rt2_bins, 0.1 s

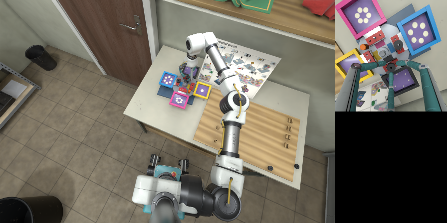R 735 -37 104, 0 0 -100, 94 34 0, 35, tips 0 -24 199, 20 12 199, -21 12 200. Base. Camera 139 4 957, 35 6 -93, 16 -99 0

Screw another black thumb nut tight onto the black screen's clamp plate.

0 128 128 128 128 128 128 217 128 130 128 126 127 128 130 127 128 128 128 128
